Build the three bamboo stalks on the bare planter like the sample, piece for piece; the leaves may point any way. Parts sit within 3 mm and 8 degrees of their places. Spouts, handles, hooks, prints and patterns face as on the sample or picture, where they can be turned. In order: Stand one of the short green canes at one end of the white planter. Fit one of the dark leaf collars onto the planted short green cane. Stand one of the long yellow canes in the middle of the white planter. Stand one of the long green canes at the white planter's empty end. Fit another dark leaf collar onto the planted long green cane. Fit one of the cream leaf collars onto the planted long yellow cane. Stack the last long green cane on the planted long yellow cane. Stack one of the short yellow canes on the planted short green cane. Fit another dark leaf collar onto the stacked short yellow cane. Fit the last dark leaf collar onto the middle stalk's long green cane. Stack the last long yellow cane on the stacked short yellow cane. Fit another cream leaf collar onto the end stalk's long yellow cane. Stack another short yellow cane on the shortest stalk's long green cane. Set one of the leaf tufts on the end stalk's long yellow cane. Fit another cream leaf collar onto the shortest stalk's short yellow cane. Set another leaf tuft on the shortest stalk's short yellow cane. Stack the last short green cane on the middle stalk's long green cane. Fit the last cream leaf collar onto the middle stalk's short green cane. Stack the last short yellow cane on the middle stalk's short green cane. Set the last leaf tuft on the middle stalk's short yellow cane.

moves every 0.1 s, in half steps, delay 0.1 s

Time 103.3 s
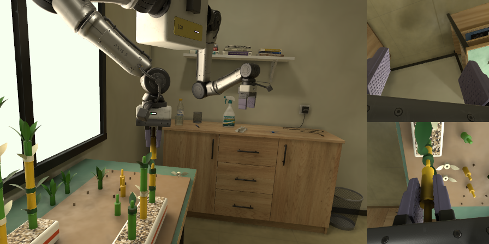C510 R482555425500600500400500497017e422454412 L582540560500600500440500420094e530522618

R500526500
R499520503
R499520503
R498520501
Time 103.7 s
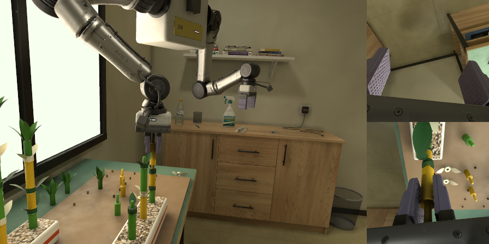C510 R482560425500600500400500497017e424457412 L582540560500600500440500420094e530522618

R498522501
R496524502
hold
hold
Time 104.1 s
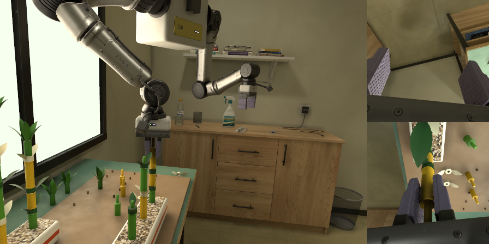C510 R482563425500600500400500497017e425459413 L582540560500600500440500420094e530522618

hold
R498506501
R498504501500500500511
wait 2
R500504500
hold
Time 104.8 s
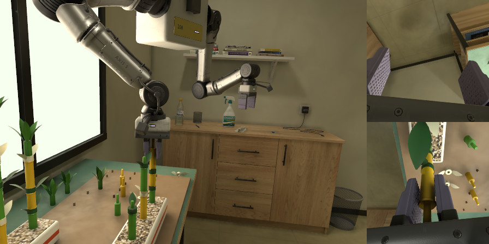C510 R481564425500600500400500497028e425459413 L582540560500600500440500420094e530522618

hold
hold
hold
R500476500
R501448502
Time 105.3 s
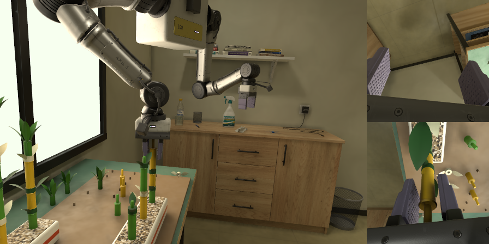C510 R482564425500600500400500497028e425459413 L582540560500600500440500420094e530522618

R501422506498500501500
R503408519496502500500
R511422549491504500500e488472500
R517454577487506500540
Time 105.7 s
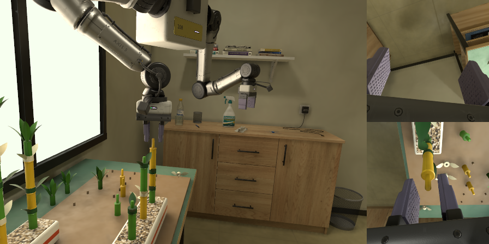C510 R482546427500600497400500499028e419450413 L582540560500600500440500420094e530522618

R524498594482506501540
R523532597482506501540
R522550595482506501540
R520556591482506501540e573606517
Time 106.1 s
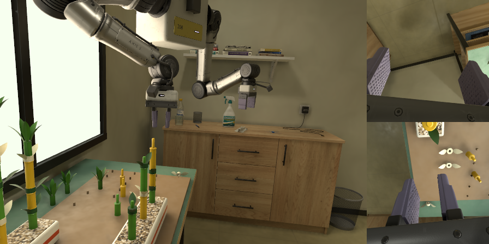C510 R487547447499599485400500503036e430466413 L582540560500600500440500420094e530522618

R521558589482506501540e575608530
R521558589482506501540e573608542
R520558591485506501535e569606556
R520558591485508501500e566602567
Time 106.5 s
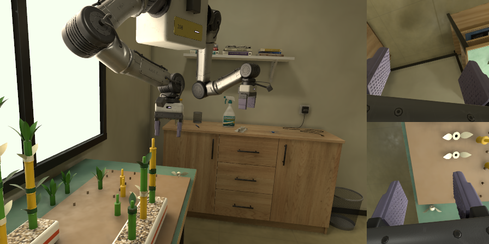C510 R491560466498596472400500507072e446489422 L582540560500600500440500420094e530522618

R519558590483506502500e563596577
R519558590482506501500
R522558591482506501500e532588605
R520558591483506502500e506586624
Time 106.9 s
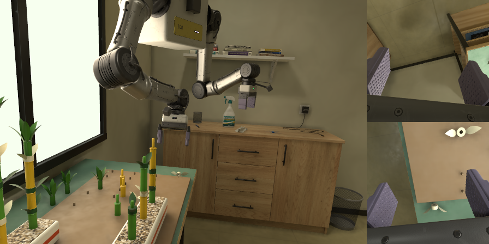C510 R495572486495592460401501513094e456509441 L582540560500600500440500420094e530522618

R518556592484506504500e494576635
R519556590483506502500e491564642
R520558587483506502500e494550644
R517558586483506502500e497538645
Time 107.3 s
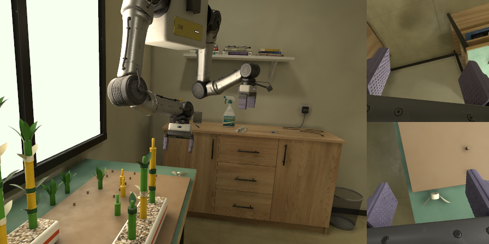C510 R500585505491586449402500517094e455523471 L582540560500600500440500420094e530522618

R516558580485506501500e502524642
R515558569488504502500e508512632
R509552545490504503500e517504593
R503542523494502501500
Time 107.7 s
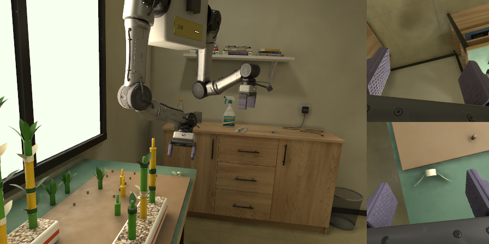C510 R503597521486579440402499522094e457526498 L582540560500600500440500420094e530522618

R502524504
hold
R500502500500500500500
hold
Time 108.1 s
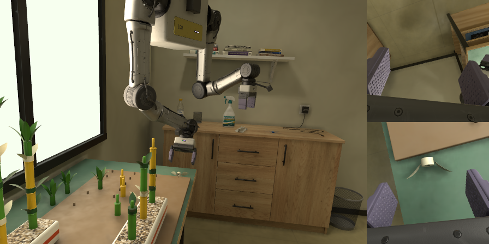C510 R503601523486578439403500522094e459526500 L582540560500600500440500420094e530522618

hold
R496512489
R495526478
R493536470
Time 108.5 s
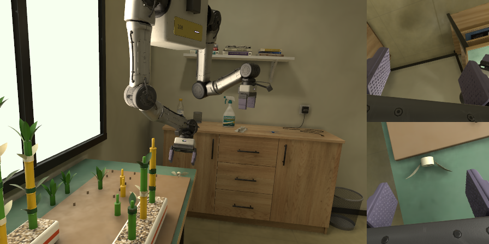C510 R503603521486578439403500522094e459526500 L582540560500600500440500420094e530522618

R493536470
R496530475
R498522483
R500512491
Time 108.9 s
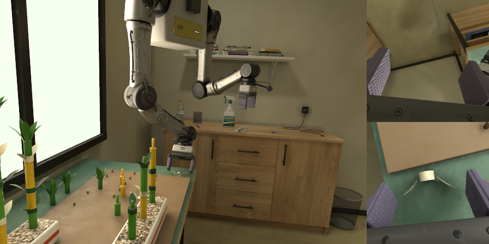C510 R501610515486578439403500522094e460526499 L582540560500600500440500420094e530522618

hold
hold
hold
R501500502500500500497
R500500500500500500497
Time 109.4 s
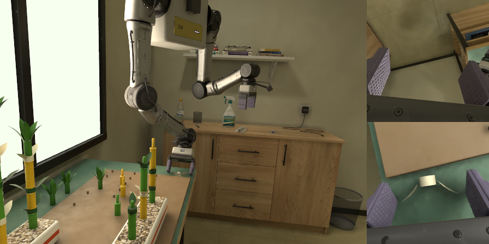C510 R501611515486578439403500522094e460526499 L582540560500600500440500420094e530522618

hold
hold
R500500500500500500497
R501500502500500500497
hold
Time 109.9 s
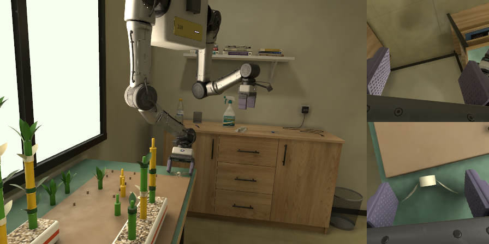C510 R501611515486578439403500522088e460526499 L582540560500600500440500420094e530522618

R500500500500500500497
hold
R500500500500500500497
hold
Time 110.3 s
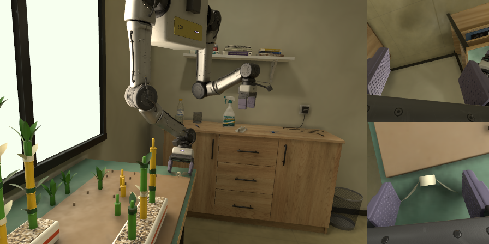C510 R501611515486578439403500522083e460526499 L582540560500600500440500420094e530522618

R500498500500500500497
hold
R499500498500500500497
R500502500500500500497
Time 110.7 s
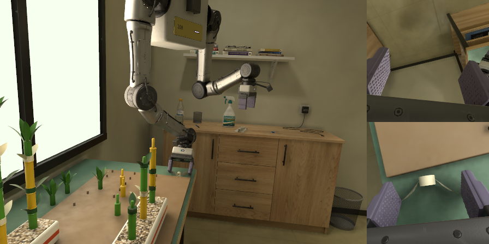C510 R501611515486578439403500522082e460526499 L582540560500600500440500420094e530522618

R500500500500500500497
R501500502500500500497
R500500500500500500497
R500500500500500500497
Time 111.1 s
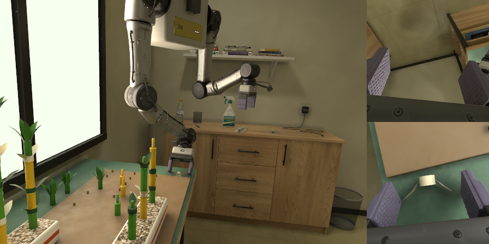C510 R501611515486578439403500522082e460526499 L582540560500600500440500420094e530522618

R500500500500500500497
R500500500500500500497
R500500500500500500497
R500500500500500500497
R500496500500500500497
R500482500500500500497
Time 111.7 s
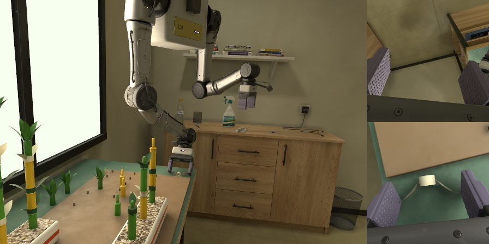C510 R501611515486578439403500522082e460526499 L582540560500600500440500420094e530522618

R500468500502500499497
R500468500510500497500e476498468
R499478498520500496497
R499492498528500494500
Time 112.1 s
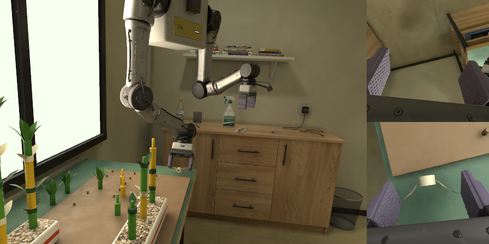C510 R501605515488583445402500522082e455526493 L582540560500600500440500420094e530522618

R498502501532500492500
R499508503535500493497
R501508502536500492497
R501506502536500492500e474492457
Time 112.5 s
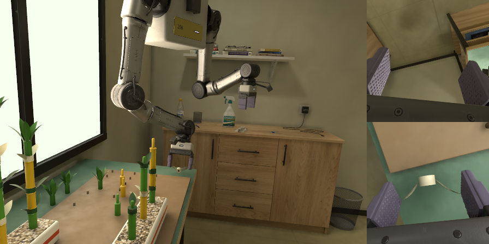C510 R501606515493594468403500522082e448525485 L582540560500600500440500420094e530522618

R499506503536500492500
R501506502536500492500
R501506502536500492500
R501504502536500492500
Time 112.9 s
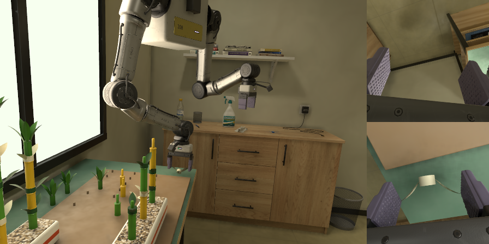C510 R502607516498600491403500522082e444523479 L582540560500600500440500420094e530522618

R501504502536500492500
R501502502536500492500e491486459
R501502502536500492500
R501502502536500492500
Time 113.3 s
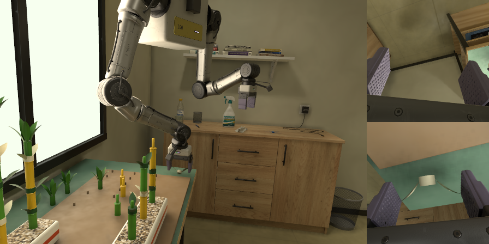C510 R502608516504598518402500522082e441521471 L582540560500600500440500420094e530522618

R499502503538500491500
R499502503538500491500
R500500500536500492500
R500500500533500493500
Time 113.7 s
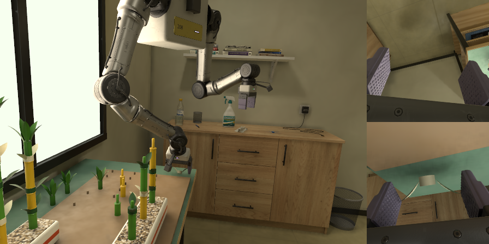C510 R502608517511588547402500522082e441518462 L582540560500600500440500420094e530522618

R500500500530500493500
R499508503522500495500
R500514500512500498500
R501510502506500499500e514502497
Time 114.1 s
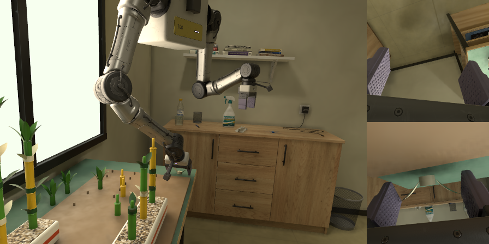C510 R502609517514579560403500522082e443517459 L582540560500600500440500420094e530522618

hold
hold
hold
hold
hold
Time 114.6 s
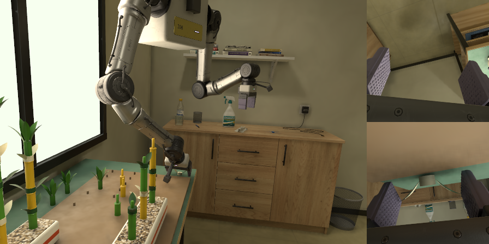C510 R502610517514578561403500522082e445517458 L582540560500600500440500420094e530522618

R500500500500500500512
hold
hold
hold
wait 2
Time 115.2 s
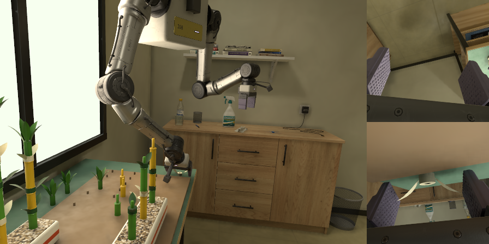C510 R502610517514578561403500522091e445517458 L582540560500600500440500420094e530522618

hold
hold
R497480490
R495458482500498500500
R493448474496486502500
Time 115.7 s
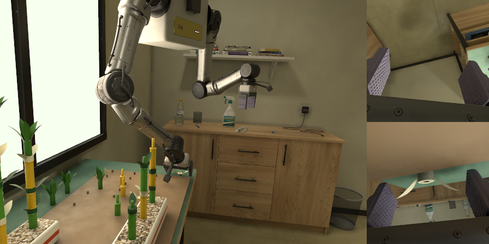C510 R502607516514578561402500522094e443515455 L582540560500600500440500420094e530522618

R495446478494474501500
R500460487494468501500
R498480496492464502460
R502492504491464500460
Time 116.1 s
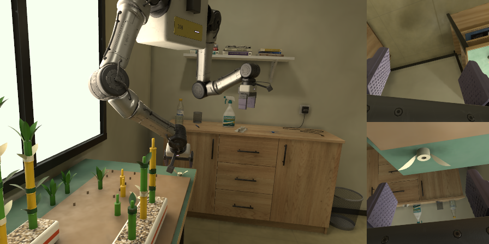C510 R500598511502581559400500503094e445512449 L582540560500600500440500420094e530522618

R503496505490464499460
R500498504490462499500
R502500504492462498500
R503500505492464498460e542502498
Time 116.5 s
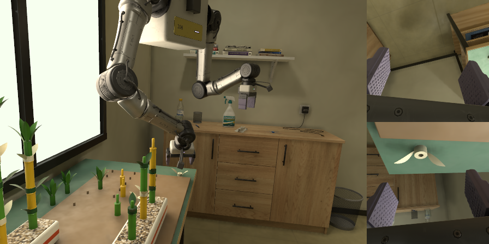C510 R501597513487585551403500476083e452513448 L582540560500600500440500420094e530522618

R502498504492464498460
R504498503492464498463
R503500505491464496500
R503500505493464495500
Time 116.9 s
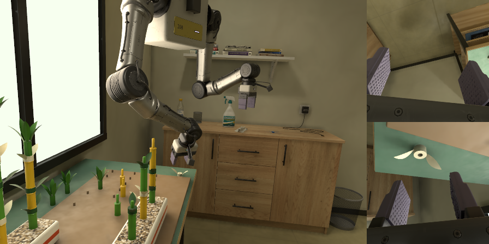C510 R501597513477588541413500451047e461513448 L582540560500600500440500420094e530522618

R504498503493464495500
R505498502493464495500
R505498504493462495500
R505498504494462494500
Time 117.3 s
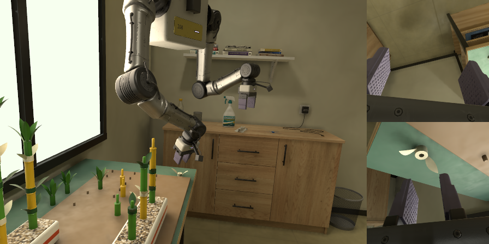C510 R502596514471591529430500429032e467514450 L582540560500600500440500420094e530522618

R505498504493464492500
R504500503495464491500e531498503
R503502505496466493500
R504506503496468493500
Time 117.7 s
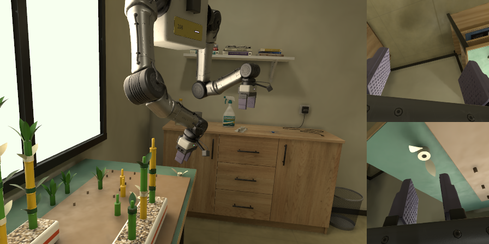C510 R503596515470594518449500414032e472514451 L582540560500600500440500420094e530522618

R502510504496468493500
R498518505497476495500
R496522505498484496500
R495516503
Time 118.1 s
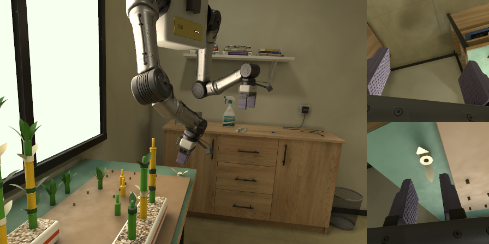C510 R503599516471595509470500405032e477515454 L582540560500600500440500420094e530522618

R498506501
hold
hold
R494516501
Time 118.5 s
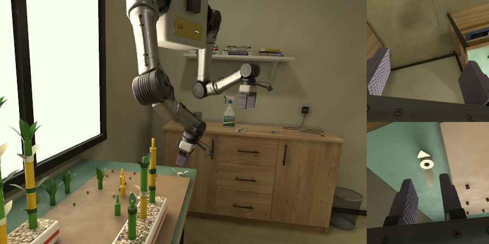C510 R503601516472596508472500404032e477515454 L582540560500600500440500420094e530522618

R489532501
R486544503
R487546505502500499468
R489538506e503508519
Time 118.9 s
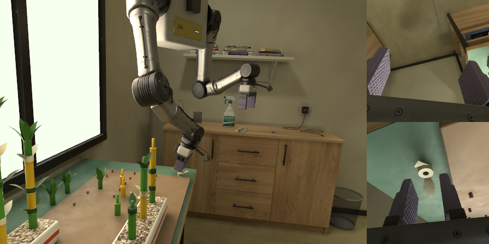C510 R501608516472596508472500404032e476516457 L582540560500600500440500420094e530522618

R492526502
R497512499
hold
hold
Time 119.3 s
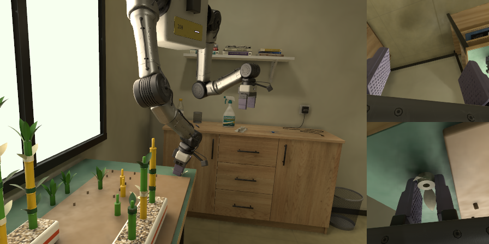C510 R499612517472596509472500404020e476518460 L582540560500600500440500420094e530522618

hold
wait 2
R499480498
R499456494
R495434471
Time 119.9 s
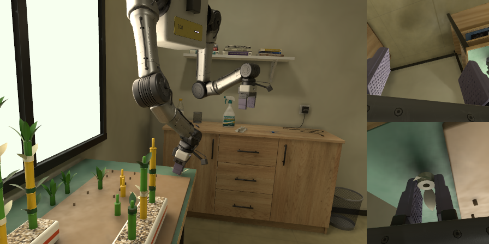C510 R499609517472596509472501404020e476517459 L582540560500600500440500420094e530522618

R488422449
R485420431
R484424424e471450418
R482428421501502502500e470444420
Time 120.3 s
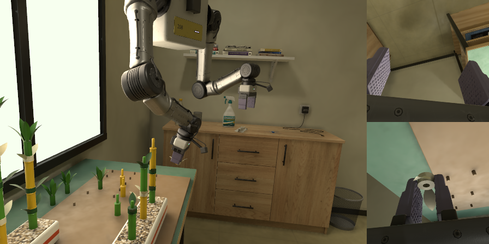C510 R496591504472596509472501404020e469508440 L582540560500600500440500420094e530522618

R481430419
R480430417498502501500
R482430416
R482432416
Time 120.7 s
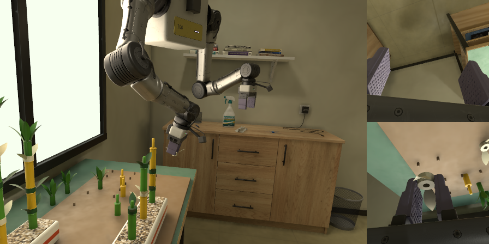C510 R493578489472596509471500404020e463498429 L582540560500600500440500420094e530522618

R480432417
R480432417500502500500
R482430416e450420454
R482430416
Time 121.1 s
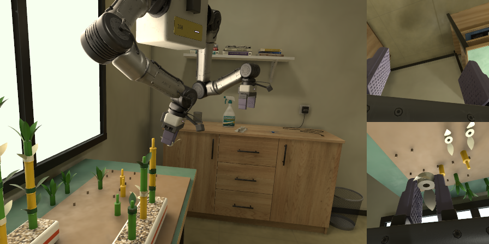C510 R488561469472596509470500405020e449479415 L582540560500600500440500420094e530522618

R481432419
R481434419501502502500
R482436421
R482440421
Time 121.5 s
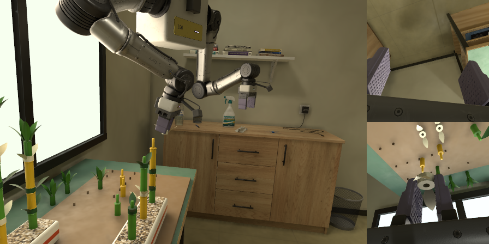C510 R484547451472596510469500405020e437463410 L582540560500600500440500420094e530522618

R483450427
R489478447
R494504469
R498512488
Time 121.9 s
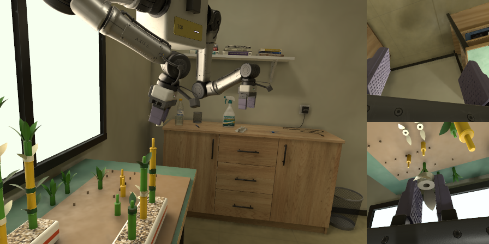C510 R482541440472595510469500405020e430455409 L582540560500600500440500420094e530522618

R497506495497502499500
hold
R500500500500500500500
hold
hold
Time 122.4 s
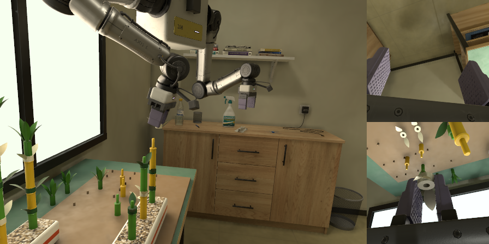C510 R481542439472596509468500405020e430455410 L582540560500600500440500420094e530522618

hold
R499500485
R494500469
R491500455
R490502448502500499500
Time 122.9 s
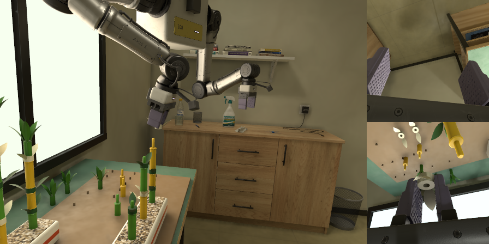C510 R481542435472596509468500405020e428453410 L582540560500600500440500420094e530522618

R490502453
R492502464
R497512481
R499520494
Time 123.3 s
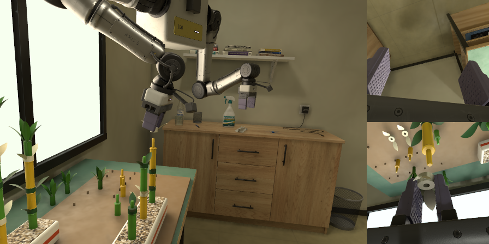C510 R479543426472596510468501405020e426452410 L582540560500600500440500420094e530522618

R500514500
R500504500
hold
hold
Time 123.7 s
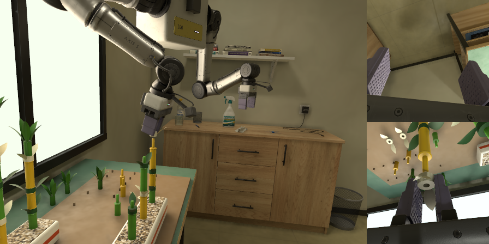C510 R479545425472596510468501405020e427453410 L582540560500600500440500420094e530522618

R500508500
R500518500
R501522502
R501522502
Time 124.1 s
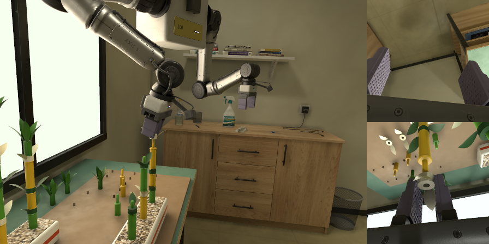C510 R479548425472596510468501405020e428454410 L582540560500600500440500420094e530522618

R500522500e512508498
R500524500e511504496
R500522500
R498520501
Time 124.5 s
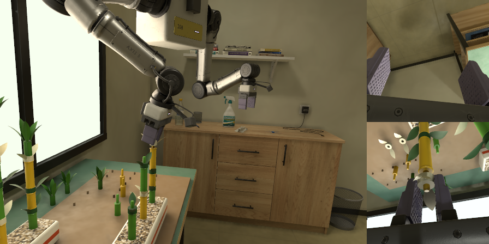C510 R479553425472596510468501405020e430456410 L582540560500600500440500420094e530522618

R499512503
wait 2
R500502500
R502500499500500500511
hold
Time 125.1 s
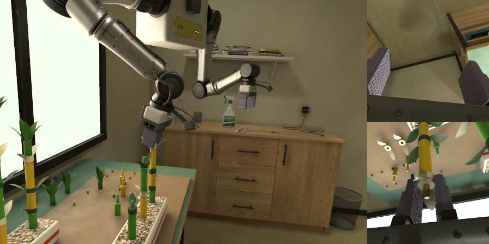C510 R479554426472596510468501405020e431457410 L582540560500600500440500420094e530522618

hold
hold
hold
hold
